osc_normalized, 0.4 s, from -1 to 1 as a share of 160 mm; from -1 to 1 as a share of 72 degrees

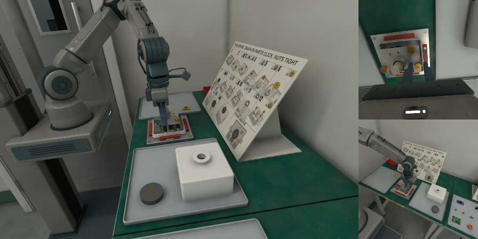R 433 -160 71, 0 -1 -100, -2 -100 1, 26. Base. Camera 447 -750 376, 6 88 -47, 99 -11 -9

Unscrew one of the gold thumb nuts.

[0.001, 0.000, 0.002, -0.001, 0.000, -0.028, 0.99, 0.000, 0.000, 0.000]
